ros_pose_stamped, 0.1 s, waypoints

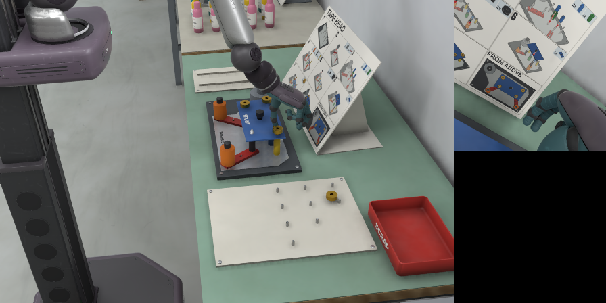R 595 -2 94, 0 -1 -100, 100 -6 0, 47, tips 18 12 125, 23 74 126, 6 73 126, -10 40 66, -21 40 59. Base. Camera 330 -1174 845, 7 82 -57, 99 -11 -3
pose: {position: {x: 0.5948, y: -0.0021, z: 0.0939}, orientation: {x: 0.728, y: 0.685, z: -0.004, w: 0.002}}
gripper: {position: 0.0466}
thumb: {thumb_x: 0.0180, thumb_y: 0.0116, thumb_z: 0.1250}
index: {index_x: 0.0234, index_y: 0.0735, index_z: 0.1257}
middle: {middle_x: 0.0065, middle_y: 0.0727, middle_z: 0.1256}
ring: {ring_x: -0.0099, ring_y: 0.0400, ring_z: 0.0662}
little: {little_x: -0.0210, little_y: 0.0396, little_z: 0.0591}
base: {forward: 0.0000, left: 0.0000, turn_left: 0.000}

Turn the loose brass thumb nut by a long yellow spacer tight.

pose: {position: {x: 0.6061, y: -0.0187, z: 0.0942}, orientation: {x: 0.729, y: 0.685, z: 0.003, w: 0.001}}
gripper: {position: 0.0388}
thumb: {thumb_x: 0.0177, thumb_y: 0.0199, thumb_z: 0.1241}
index: {index_x: 0.0238, index_y: 0.0741, index_z: 0.1256}
middle: {middle_x: 0.0065, middle_y: 0.0729, middle_z: 0.1257}
ring: {ring_x: -0.0100, ring_y: 0.0410, ring_z: 0.0661}
little: {little_x: -0.0214, little_y: 0.0396, little_z: 0.0584}
base: {forward: 0.0001, left: 0.0001, turn_left: 0.000}
